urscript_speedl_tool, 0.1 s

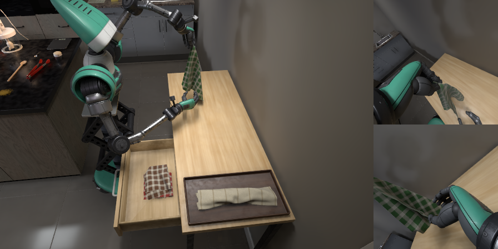R 25 852 1142, 11 -1 99, 99 0 -11, 35, tips 15 22 124, 21 72 125, 4 72 125, -13 72 122, -28 74 109. L 36 596 1252, 24 96 -11, -33 -2 -94, 0, tips 16 -41 125, 25 -50 126, 4 -47 126, -12 -46 122, -28 -49 109. Base. Camera 1863, 0 70 71, 100 0 0

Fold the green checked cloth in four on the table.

speedl(in_tool([0.000, 0.000, 0.000, 0.00, 0.00, 0.00]), a=5) # right
rq_move(161) # right
set_thumb([0.000, 0.000, 0.000]) # right
set_index([0.000, 0.000, 0.000]) # right
set_middle([0.000, 0.000, 0.000]) # right
set_ring([0.000, 0.000, 0.000]) # right
set_little([0.000, 0.000, 0.000]) # right
speedl(in_tool([0.000, 0.000, 0.000, 0.00, 0.00, 0.00]), a=5) # left
rq_move(255) # left
set_thumb([0.000, 0.000, 0.000]) # left
set_index([0.000, 0.000, 0.000]) # left
set_middle([0.000, 0.000, 0.000]) # left
set_ring([0.000, 0.000, 0.000]) # left
set_little([0.000, 0.000, 0.000]) # left
set_base([0.000, 0.000, 0.00])
